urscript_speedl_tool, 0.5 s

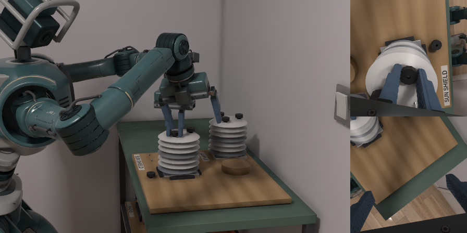R 49 341 1270, 26 92 30, 95 -20 -23, 110. L 0 429 1469, 0 100 0, -97 0 24, 24. Base. Camera 582, 0 25 97, 100 0 0

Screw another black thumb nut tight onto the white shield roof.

speedl(in_tool([0.000, 0.000, 0.000, 0.00, 0.00, 0.00]), a=5) # right
rq_move(0) # right
speedl(in_tool([0.002, 0.000, 0.000, 0.00, 0.01, 1.26]), a=5) # left
rq_move(228) # left
set_base([0.000, 0.000, 0.000])
